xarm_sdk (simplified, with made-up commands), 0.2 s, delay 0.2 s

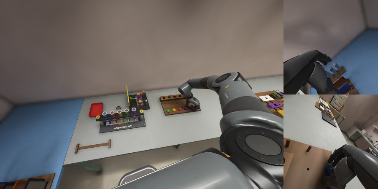R 457 -573 33, -5 -3 -100, -62 -78 5, 40, tips 16 19 123, 26 75 124, 6 75 124, -13 40 67. L 347 602 356, 0 1 -100, -23 -97 -1, 96, tips 17 13 122, 29 -106 123, 6 -107 125, -18 -107 121. Base. Head -17 48. Camera 126 -23 721, 64 -20 -74, -30 -95 0
right.set_servo_cartesian([457.1, -572.9, 33.5, 177.0, 1.0, -38.6])
right.set_gripper_position(350)
right.move_thumb(16.3, 19.2, 123.0)
right.move_index(26.1, 75.3, 124.3)
right.move_middle(5.6, 75.2, 124.3)
right.move_ring(-13.1, 40.1, 67.2)
left.set_servo_cartesian([346.6, 602.3, 356.3, -179.7, 0.1, -13.4])
left.set_gripper_position(850)
left.move_thumb(16.9, 12.7, 122.0)
left.move_index(29.1, -106.0, 123.5)
left.move_middle(5.6, -106.9, 124.6)
left.move_ring(-18.0, -107.0, 121.0)
base.move(0.0, 0.0, 0.0)
head.move(-17.3, 47.8)

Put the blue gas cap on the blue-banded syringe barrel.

right.set_servo_cartesian([456.0, -572.5, 31.4, 176.8, 1.0, -38.4])
right.set_gripper_position(308)
right.move_thumb(16.8, 22.3, 123.0)
right.move_index(26.1, 72.3, 124.3)
right.move_middle(5.6, 72.2, 124.3)
right.move_ring(-13.1, 40.1, 67.5)
left.set_servo_cartesian([346.3, 602.5, 356.1, -179.7, 0.1, -13.4])
